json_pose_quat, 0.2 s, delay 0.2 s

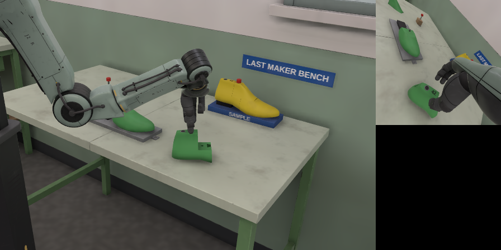R 382 -412 124, 2 -7 -100, 97 23 0, 56, tips 19 18 148, 31 94 150, 8 94 150, -13 49 80. Base. Camera -720 -626 650, 89 18 -43, 22 -97 5
{"arm": {"position": [0.382, -0.412, 0.124], "rotation": [0.030, 0.619, 0.785, -0.021], "gripper": 0.056, "thumb": [0.019, 0.018, 0.148], "index": [0.031, 0.094, 0.150], "middle": [0.008, 0.094, 0.150], "ring": [-0.013, 0.049, 0.080]}, "base": [0.000, 0.000, 0.000]}

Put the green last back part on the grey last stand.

{"arm": {"position": [0.382, -0.413, 0.104], "rotation": [0.027, 0.619, 0.784, -0.023], "gripper": 0.047, "thumb": [0.019, 0.023, 0.148], "index": [0.031, 0.089, 0.150], "middle": [0.008, 0.089, 0.150]}}
